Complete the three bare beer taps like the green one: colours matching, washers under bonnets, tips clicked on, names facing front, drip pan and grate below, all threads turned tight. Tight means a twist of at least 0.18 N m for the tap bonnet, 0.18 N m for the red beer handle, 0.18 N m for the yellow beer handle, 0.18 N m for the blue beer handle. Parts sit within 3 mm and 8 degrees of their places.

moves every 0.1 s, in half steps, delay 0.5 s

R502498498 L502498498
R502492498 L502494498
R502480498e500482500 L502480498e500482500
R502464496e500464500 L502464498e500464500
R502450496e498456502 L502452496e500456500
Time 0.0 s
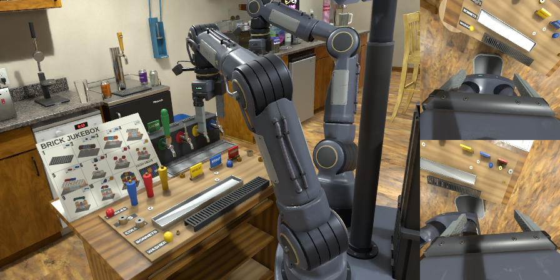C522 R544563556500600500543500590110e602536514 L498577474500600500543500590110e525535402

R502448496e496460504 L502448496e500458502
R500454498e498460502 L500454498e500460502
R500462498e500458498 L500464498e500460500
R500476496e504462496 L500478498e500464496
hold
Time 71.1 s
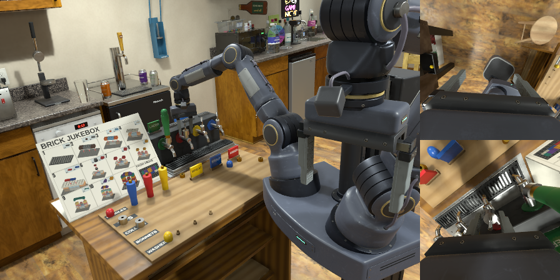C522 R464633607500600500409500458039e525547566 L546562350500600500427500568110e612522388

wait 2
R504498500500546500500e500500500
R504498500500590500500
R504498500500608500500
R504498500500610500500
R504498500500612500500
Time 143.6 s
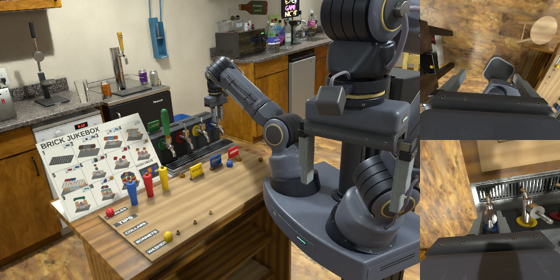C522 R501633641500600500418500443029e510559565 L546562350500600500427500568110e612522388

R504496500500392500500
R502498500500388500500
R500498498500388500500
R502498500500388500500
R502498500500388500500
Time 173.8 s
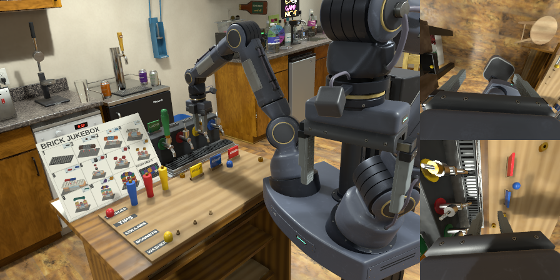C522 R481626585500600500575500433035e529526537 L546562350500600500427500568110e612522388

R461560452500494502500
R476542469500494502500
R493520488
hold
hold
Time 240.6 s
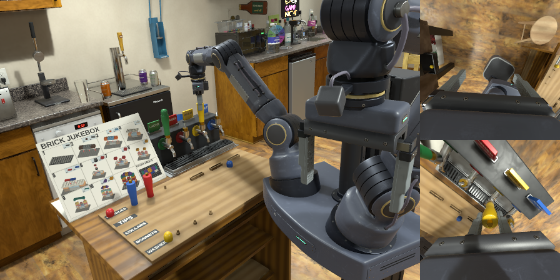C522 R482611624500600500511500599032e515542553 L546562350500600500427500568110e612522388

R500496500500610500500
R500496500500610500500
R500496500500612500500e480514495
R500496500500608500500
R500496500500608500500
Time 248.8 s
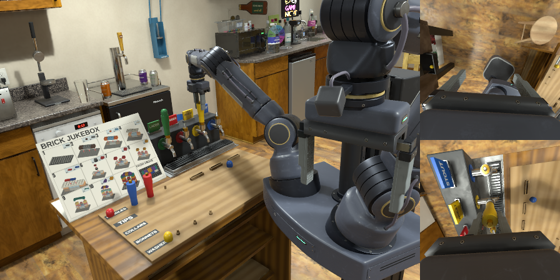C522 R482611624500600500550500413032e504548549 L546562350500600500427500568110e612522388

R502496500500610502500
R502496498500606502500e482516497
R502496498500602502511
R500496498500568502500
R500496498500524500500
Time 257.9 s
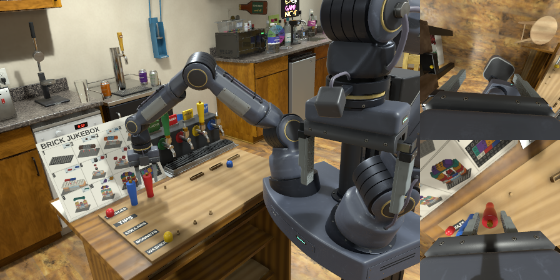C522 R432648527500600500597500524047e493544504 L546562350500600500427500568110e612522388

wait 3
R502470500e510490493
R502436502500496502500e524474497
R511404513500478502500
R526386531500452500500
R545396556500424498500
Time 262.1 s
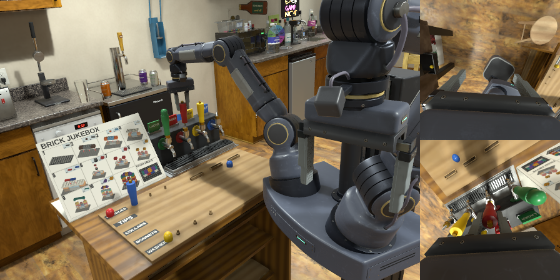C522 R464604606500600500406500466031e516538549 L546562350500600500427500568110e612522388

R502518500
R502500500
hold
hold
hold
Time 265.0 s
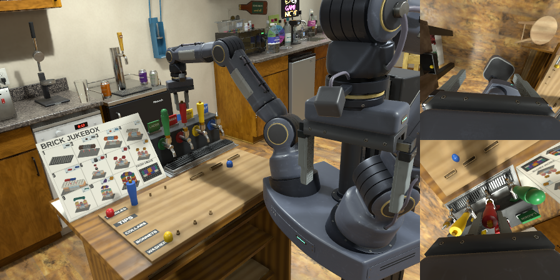C522 R464604607500600500406500466031e516538549 L546562350500600500427500568110e612522388

R502508498
R502508498
R502508500
R502508500
R504506500
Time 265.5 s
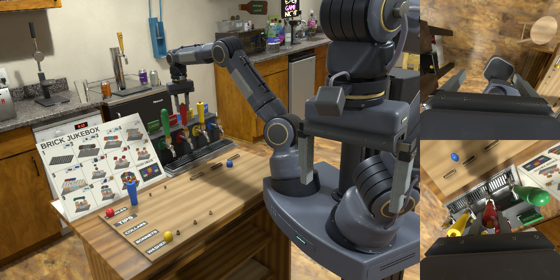C522 R464607607500600500406500466031e516538549 L546562350500600500427500568110e612522388

R504506500
R502504498
hold
hold
R502502498500546500500
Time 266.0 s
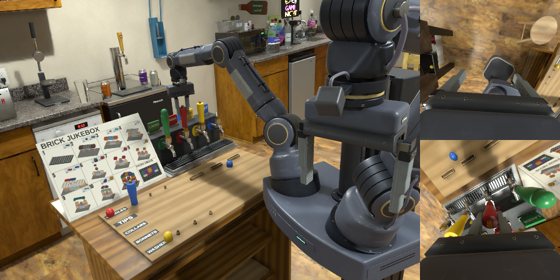C522 R464610607500600500406500466031e515539549 L546562350500600500427500568110e612522388

R502502498500592500500
R502502498500612500500
R502502498500614500500
R502502498500614500500
R502502498500612500500
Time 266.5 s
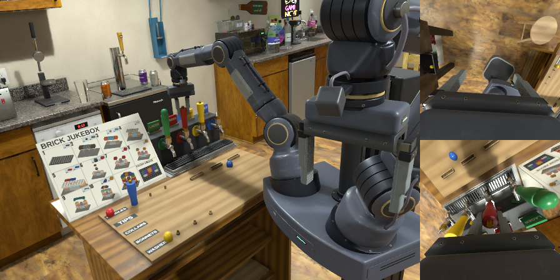C522 R464610607500600500405500469031e516539549 L546562350500600500427500568110e612522388

R502502498500616500500
R502502498500614500500
R502502498500614500500e481504487
R502502498498616500500
R502502498498616500500
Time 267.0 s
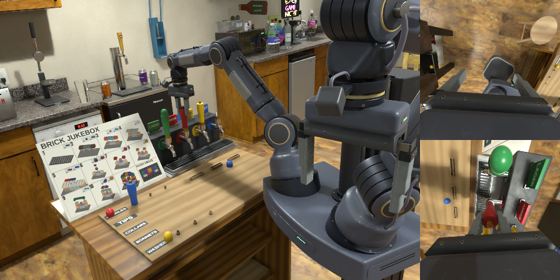C522 R464610607500600500431500572031e513539547 L546562350500600500427500568110e612522388

R502502498498614500500
R502500498498614500500
R502500498498612500500
R502500498498616500500e479510485
R502500498498614502500
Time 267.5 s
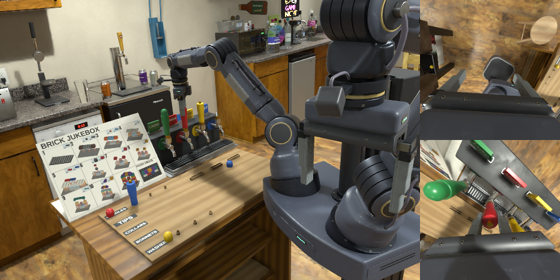C522 R464610607500600500518500598031e510539544 L546562350500600500427500568110e612522388

R502500496498614502500
R502500498498614502500
R502500498498614502500
R502500498500612502500
R500500498500614502500
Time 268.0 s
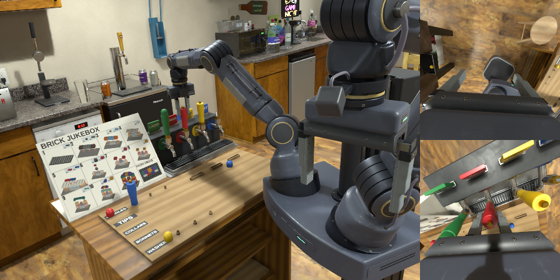C522 R464610607500600500594500534031e506541541 L546562350500600500427500568110e612522388

R500500498500614502500e479514487
R500500498500614502500
R500500498500612502500
R500500498500610502500
R500500498500612502500
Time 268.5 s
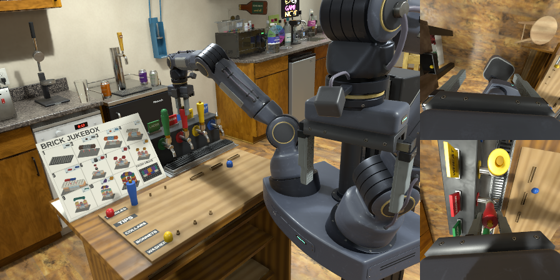C522 R464610607500600500576500435031e501543539 L546562350500600500427500568110e612522388

R500500498500612502500
R500500498500608500500e479520489
R500500498500586500500
R500500498500558500512
R502500498500532500500
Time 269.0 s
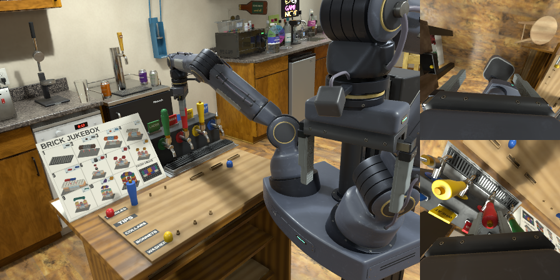C522 R464610607500600500481500402031e497547536 L546562350500600500427500568110e612522388

R502500498500508500500
R502500498500460500500
R502498500502414500500
R504496502502392502500
R504498502500388502500
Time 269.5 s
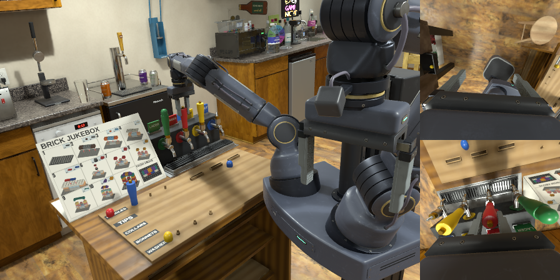C522 R464610607500600500418500443031e493551534 L546562350500600500427500568110e612522388

R504498500500386500500e515488509
R502498500500386500500
R502498498500388500500
R502498500500388500500
R502498500500390500500
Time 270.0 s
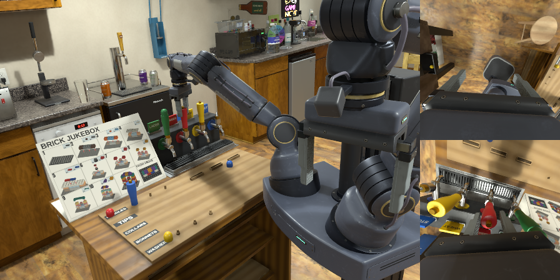C522 R464611607499600500474500403043e496547535 L546562350500600500427500568110e612522388

R502496500500386500500
R504498500500386500500e514490507
R504498500500386502500
R502498500500386502500
R502498500500388500500
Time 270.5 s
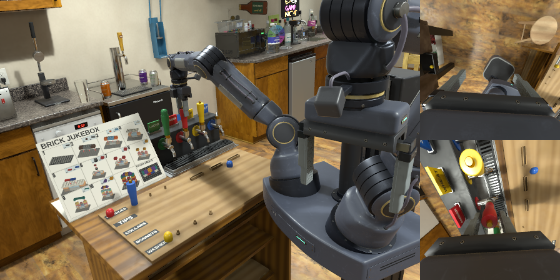C522 R464611607500600500563500422043e500545537 L546562350500600500427500568110e612522388

R502498500502388500500
R504498500500386500500
R504498500500388500500e510496507
R502498500500388500500
R500498498500390500500
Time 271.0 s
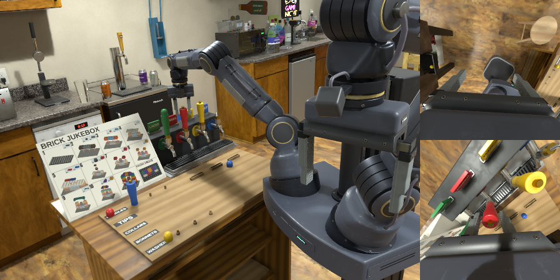C522 R464610607500600500599500516043e504542540 L546562350500600500427500568110e612522388

R502498500500388500500
R504498500500388500500
R504498500500386502500
R502498500500386502500
R502498498502388500500
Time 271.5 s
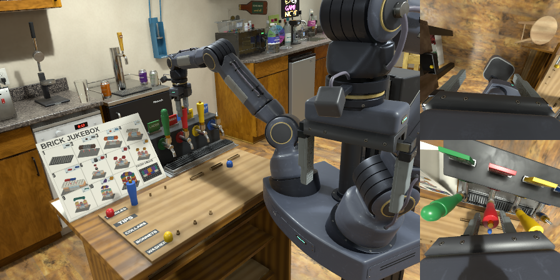C522 R464610607500600500525500597043e509540544 L546562350500600500427500568110e612522388

R502498500502386500500
R504498500500388500500
R504498500500388500500
R502498498500394500481
R502498498500432500500
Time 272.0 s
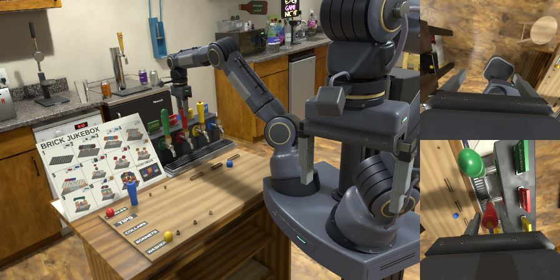C522 R464611607500600500437500577043e512539546 L546562350500600500427500568110e612522388

R502498500500470500500
hold
R500498500500498502500
hold
hold
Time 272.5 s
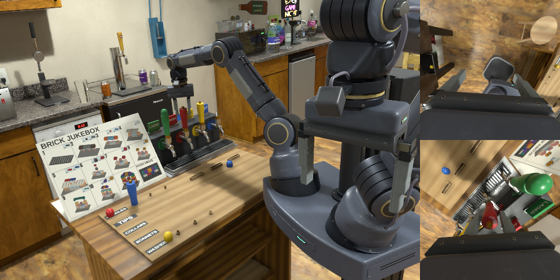C522 R464610607500600500401500486043e516538549 L546562350500600500427500568110e612522388

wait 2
R500498500500548502500e491500490
R500498500500594502500
R500498500500612502500
R502498500500610502500
R502498500500614502500
R502498500500614500500
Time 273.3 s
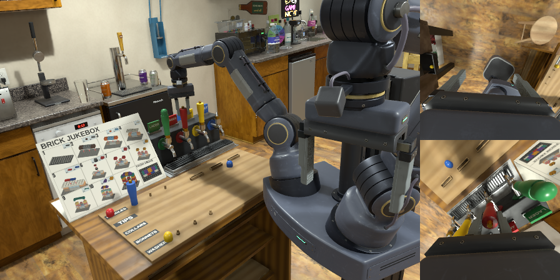C522 R464610607500600500402500482032e516538549 L546562350500600500427500568110e612522388

R502498500500614500500
R502498498500612500500
R504498498500614500500
R504498498500614500500e483504485
R504498498500612500500
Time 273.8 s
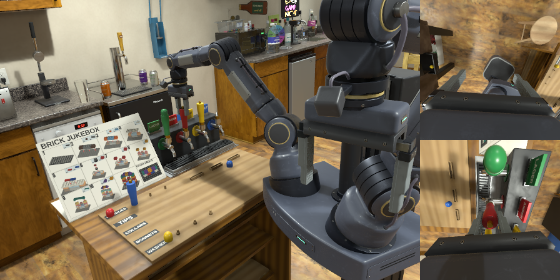C522 R464610607500600500437500578032e512539546 L546562350500600500427500568110e612522388

R504498498500614500500
R504498496500612500500
R504498496500612500500
R502498496500612500500
R502498496500614500500
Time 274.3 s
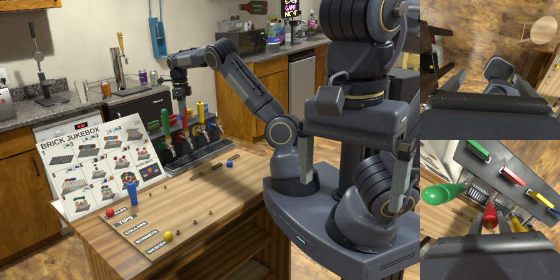C522 R464611607500600500536500593032e508540543 L546562350500600500427500568110e612522388

R502498496500612500500e479510485
R502498496500614500500
R502498496500614500500
R500498496500612500500
R500498496500612500500
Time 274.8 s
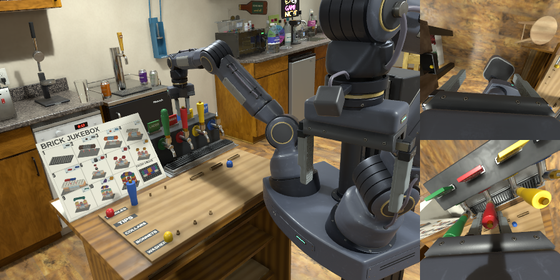C522 R464611607500600500599500516032e504542541 L546562350500600500427500568110e612522388

R500498496500612500500
R500498496500610500500e479516489
R500498496500612500500
R500498498500614502500
R498496498500612502500
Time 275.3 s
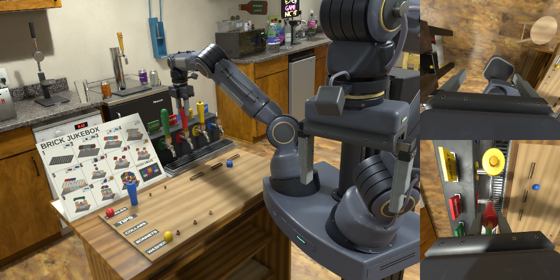C522 R464611607500600500563500422032e500544537 L546562350500600500427500568110e612522388

R498496498500612502500e479520491
R500496498500608502511
R500496498500572502500
R500496500500524502500
R500496500500462502500
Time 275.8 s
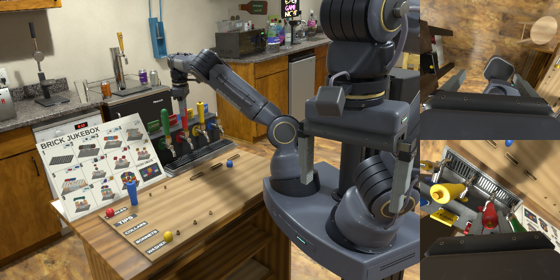C522 R464611607500600500465500406032e495548535 L546562350500600500427500568110e612522388

R502498500500414500500
R504498500500390500500
R504498500500386500500
R504498500500386500500e514486505
R502498500500388500500
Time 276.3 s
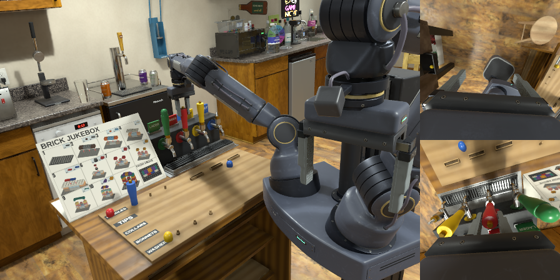C522 R464610607500600500419500442043e493550534 L546562350500600500427500568110e612522388

R502498500500390500500
R504498500500390502500
R504498500500386502500
R502498500500386500500
R502498500500388500500e512494507
